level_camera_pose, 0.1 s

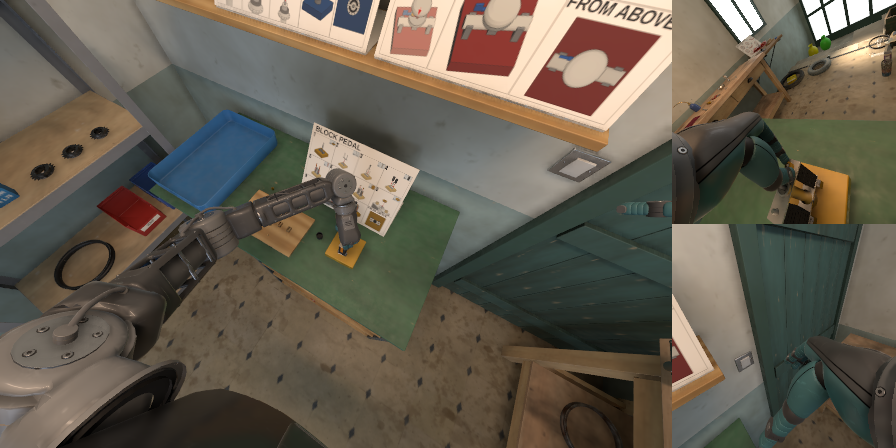R 415 233 134, 0 82 57, 100 0 -1, 96, tips 15 -12 123, 21 106 124, 4 106 125, -13 107 122. L 29 707 275, 1 100 0, -27 0 96, 0, tips 17 -35 124, 16 -57 124, 7 -45 63, -11 -43 56. Base. Head 31 64. Camera 845, 0 90 44, 100 0 0
R604558283500582557600500499096t500500500i500500500m500500500r500500500 L507677319501600500473500596000t500500500i500500500m500500500r500500500 B500500500 E500500

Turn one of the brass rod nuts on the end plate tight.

L507677319500600501475500597000t499492497i501508497
